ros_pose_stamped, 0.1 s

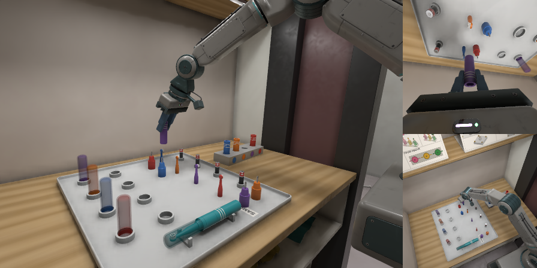R 729 250 153, 45 15 -88, -32 95 0, 25. Base. Camera 102 627 284, 73 -65 -21, -66 -75 3
pose: {position: {x: 0.7288, y: 0.2498, z: 0.1526}, orientation: {x: -0.157, y: 0.957, z: 0.041, w: 0.242}}
gripper: {position: 0.0248}
base: {forward: 0.0000, left: 0.0000, turn_left: 0.000}

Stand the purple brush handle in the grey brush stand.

pose: {position: {x: 0.7189, y: 0.1930, z: 0.1589}, orientation: {x: -0.118, y: 0.963, z: 0.029, w: 0.239}}
gripper: {position: 0.0000}
